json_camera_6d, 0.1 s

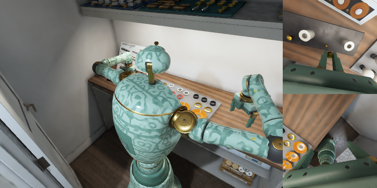R 506 117 864, 9 78 62, 24 59 -77, 110. L -95 -151 1546, 12 79 61, 89 19 -42, 17. Base. Camera 1772, -10 -77 -63
{"right": {"position": [0.506, 0.117, 0.864], "rotation": [0.966, -0.219, 0.135, 0.240, 0.585, -0.774], "gripper": 0.110}, "left": {"position": [-0.095, -0.151, 1.546], "rotation": [0.445, -0.589, 0.675, 0.888, 0.192, -0.418], "gripper": 0.017}, "base": [0.000, 0.000, 0.000]}

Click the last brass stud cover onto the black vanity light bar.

{"right": {"position": [0.506, 0.117, 0.864], "rotation": [0.966, -0.219, 0.135, 0.240, 0.585, -0.775], "gripper": 0.110}, "left": {"position": [-0.105, -0.141, 1.565], "rotation": [0.466, -0.589, 0.660, 0.877, 0.212, -0.430], "gripper": 0.010}, "base": [0.000, 0.000, 0.000]}
